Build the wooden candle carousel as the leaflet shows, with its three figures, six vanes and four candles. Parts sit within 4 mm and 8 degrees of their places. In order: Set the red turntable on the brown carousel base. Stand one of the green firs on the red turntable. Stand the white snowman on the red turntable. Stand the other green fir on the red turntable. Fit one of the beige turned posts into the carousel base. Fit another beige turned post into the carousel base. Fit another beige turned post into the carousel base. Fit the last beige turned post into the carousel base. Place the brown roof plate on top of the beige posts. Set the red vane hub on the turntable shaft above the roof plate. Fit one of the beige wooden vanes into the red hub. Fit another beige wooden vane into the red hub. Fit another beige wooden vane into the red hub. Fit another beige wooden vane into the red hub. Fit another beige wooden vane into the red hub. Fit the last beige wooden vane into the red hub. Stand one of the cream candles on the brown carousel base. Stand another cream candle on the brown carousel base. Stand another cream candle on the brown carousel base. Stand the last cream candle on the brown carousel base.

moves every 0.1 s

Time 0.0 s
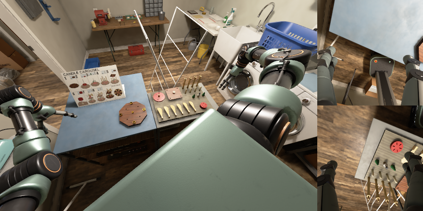C555 R629636394500600500420500440126t500425646i512574647m488574647e603553322 L360636314500600500580500560126t500575645i512426647m488426647e407592251

R499498497t500501500i500499500m500499500 L500499498
R495499497t500509500i500491500m500491500e500504499 L502501495
R489501498500499501500t500512500i500488500m500488500e502509497 L506504490501500501500
R479504499500497503500t500511500i500489500m500489500e501514497 L512510481503500502500
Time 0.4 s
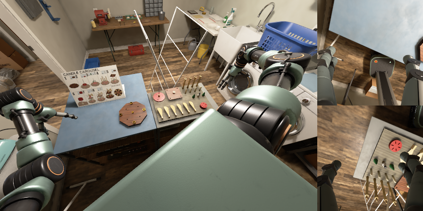C555 R626637394499600499421499439111t500435646i512563647m488563647e604555321 L362637312499600501580500560126t500575645i512426647m488426647e408595250

R468507500499495504500t500508499i500490499m500490499e501519496 L519515472505500503500
R460510501499495505500t500506500i500489500m500489500 L523518464505500504500
R452512502500494506500t500506500i500489500m500489500 L527519459505500505500
R449513502501494506500t500506500i500488500m500488500 L529519457505500504500
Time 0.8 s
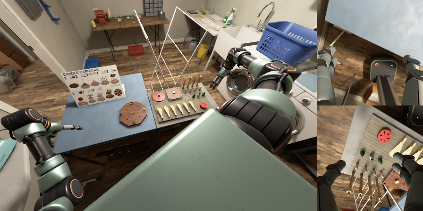C555 R607643396491600498427492432091t500443646i512551647m488551647e603563320 L372645297492599509580501560126t500575645i512426647m488426647e419614234

R450513501501494505500t500507500i500489500m500489500 L530518456504501503500
R448513501501494506500t500508500i500489500m500489500 L530517455502501502500
R448513502502494506500t500509500i500488500m500488500 L530515456501500501500
R448514502503494505500t500509500i500488500m500488500 L530515456
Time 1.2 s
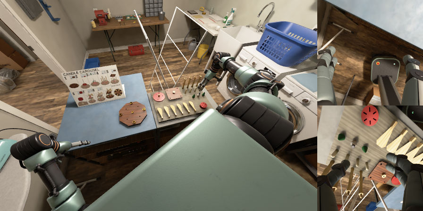C555 R584649398483599499434488426067t500453646i512537647m488537647e600574320 L385653278489599513580501560126t500575645i512426647m488426647e433626214

R449513502504495505500t500509500i500488500m500488500 L529513456498500500500
R449513501504496505500t500509500i500488500m500488500 L530513456497501499500
R448513501504496505500t500511500i500493500m500493500 L531513455497501498500
R449512501505496505500t500512500i500494500m500494500 L530512456496500498500
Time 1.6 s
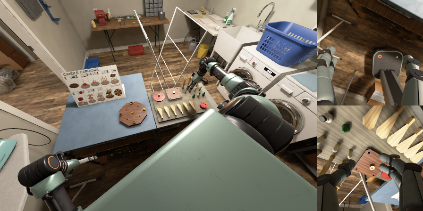C555 R562655400476597503440488421044t500464646i512525647m488525647e593585320 L398658259490599509581503559126t500575645i512426647m488426647e446629195

R449513501505496505500t500512500i500496500m500496500 L530512456496500498500
R449513501506496504500t500503499 L530512456496500497500
R449513501506497504500t500509498i500492498m500492498 L530511456495501497500
R449512500506497504500t500506500i500499500m500499500 L530511457495501497500
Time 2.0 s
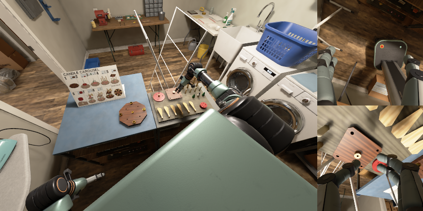C555 R539661401470595510445491417028t500474645i512519646m488519646e583597320 L412663240494600503581504558126t500575645i512426647m488426647e458626177

R448512500506497504500t500508499i500495499m500495499 L529510459496500497500
R448513500507498504500t500500501i500503501m500503501 L524509465496500498500
R448515500507499504500t500500501 L516506475
R453515501507500503500 L508503486499500499500
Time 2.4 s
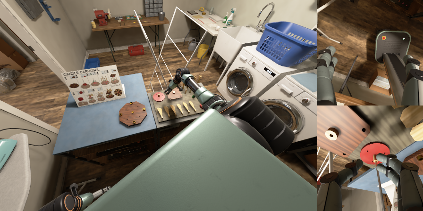C555 R517668402464592518448496415026t500477646i512521647m488521647e569607319 L421667227496600498581504558126t500575645i512426647m488426647e467619164

R460515501506500502500 L503501494
R471514501505500502500
R483514502
R493510502
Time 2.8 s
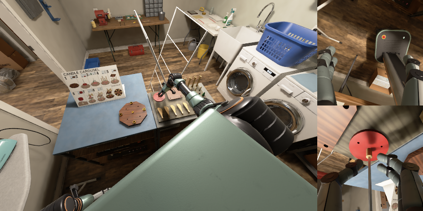C555 R506674404462590522448500415027t500478646i512521647m488521647e559612317 L421667226496600498581504558126t500575645i512426647m488426647e467619162

R498504500
hold
hold
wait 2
R501498499
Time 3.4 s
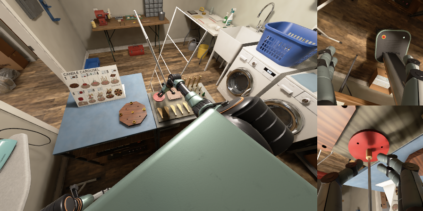C555 R506675404462590523448500415027t500478646i512521647m488521647e557612317 L421667226496600498581504558126t500575645i512426647m488426647e467619162

R501497498 L500499498
hold
hold
hold
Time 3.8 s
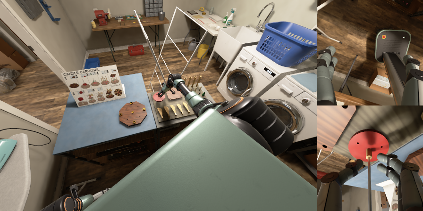C555 R506675404462590523448500415027t500478646i512521647m488521647e558612317 L421667226496600498581504558126t500575645i512426647m488426647e467618162

R499504501
R497509503
R494515504
R493519505
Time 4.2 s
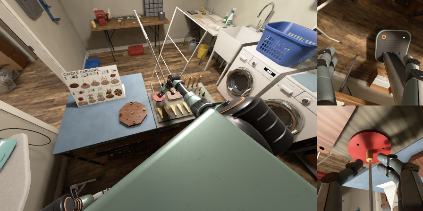C555 R505679405462590522448500415027t500478646i512521647m488521647e554612318 L421667226496600498581504558126t500575645i512426647m488426647e467619162

R493516504
R495511502
R497505500
hold
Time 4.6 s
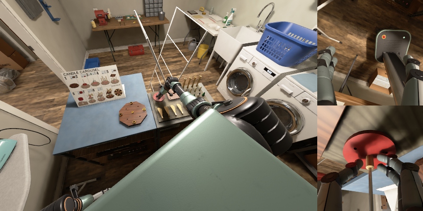C555 R502685406462590522448499415027t500478646i512521647m488521647e549611320 L421667226496600498581504558126t500575645i512426647m488426647e467618161

hold
Rt500506500i500495500m500495500
Ri500494500m500494500
Rt500506500i500494500m500494500
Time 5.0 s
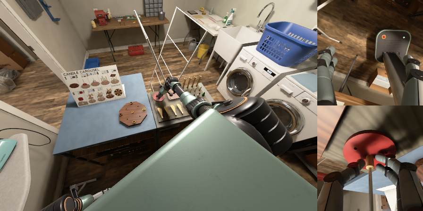C555 R502685406462590523448500415018t500483646i512517647m488517647e549611320 L421667226496600498581504558126t500575645i512426647m488426647e467618162

Rt500506500i500494500m500494500
Rt500506500i500494500m500494500
Rt500501499i500494499m500494499
Ri500494499m500494499
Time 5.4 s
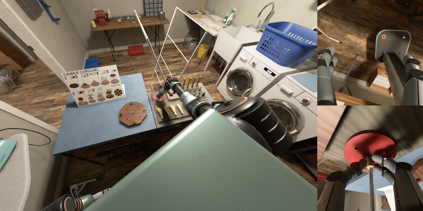C555 R502685406462590523448500415009t500485646i512511647m488512647e549611320 L421667226496600498581504558126t500575645i512426647m488426647e467618161

Ri500494500m500499499
hold
Rt500504499i500500499m500498499
Rt500508497i500498498m500495498
Rm500494498
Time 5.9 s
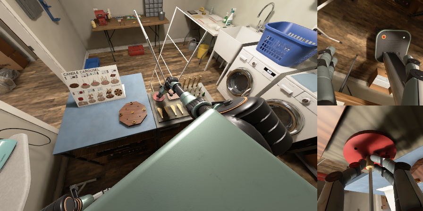C555 R502685406462590523448500415008t500485645i512509646m488511646e549611320 L421667226496600498581504558126t500575645i512426647m488426647e467618162

Ri500496498
R500496499
R500493499
R501490499m500494498
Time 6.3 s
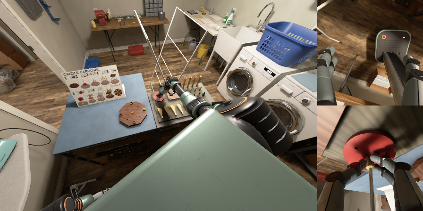C555 R502683406462590523448500415007t500486645i512508646m488511646e549611320 L421667226496600498581504558126t500575645i512426647m488426647e467618161

R500488499
R500489499
R500491499t500507498m500493498
Rt500508497i500496498
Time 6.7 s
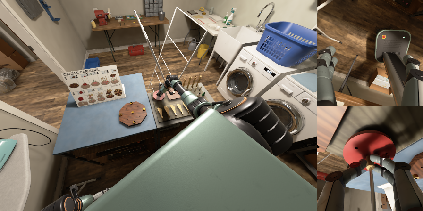C555 R502680406462590523448500415007t500486645i512508646m488511647e551611320 L421667226496600498581504558126t500575645i512426647m488426647e467618161

Rm500492497
Rt500508497
hold
R499497498
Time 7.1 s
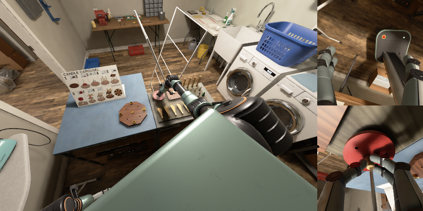C555 R502680406462590523448500415006t500486645i512508645m488511647e551611320 L421667226496600498581504558126t500575645i512426647m488426647e467618161

R497492496
R495488493500500499500
R494485492
R494485492499500500500
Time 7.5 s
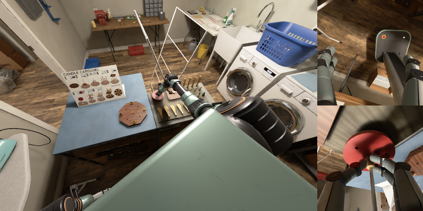C555 R500675404463590523448500415006t500486645i512508645m488511647e552612318 L421667226496600498581504558126t500575645i512426647m488426647e467618162

R496490495
hold
hold
hold
B500500501
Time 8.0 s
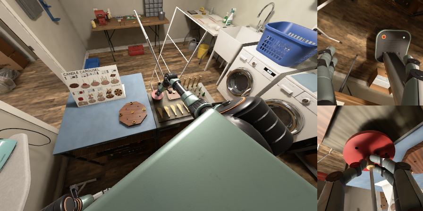C555 R499674403463590522448499415006t500486645i512508645m488511647e552612318 L421667226496600498581504558126t500575645i512426647m488426647e467618161

B499502511
B498506528
B497509545
B497511554
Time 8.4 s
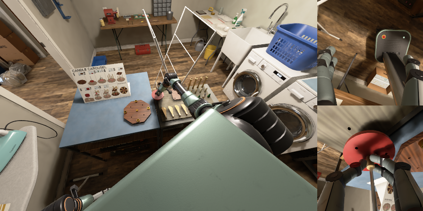C555 R499674403463590522448499415006t500486645i512508645m488511647e551612317 L421667226496600498581504558126t500575645i512426647m488426647e466618161

B497511551
B498509541
B499505523
L503499500
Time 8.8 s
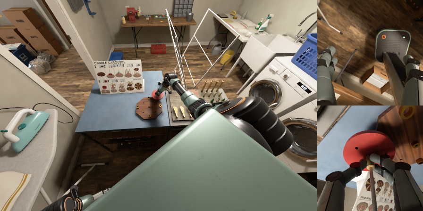C555 R500673404463590522448500415006t500486645i512508645m488511647e554612319 L422667226497600498581504558126t500575645i512426647m488426647e468618162

hold
hold
hold
hold
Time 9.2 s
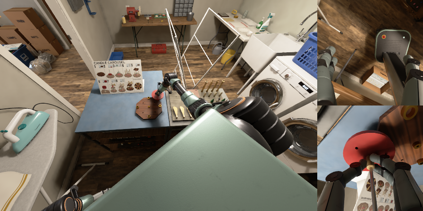C555 R499674403463590522448499415006t500486645i512508645m488511647e552612318 L421667226496600498581504558126t500575645i512426647m488426647e467618161

hold
hold
Ri500497499m500491496
hold
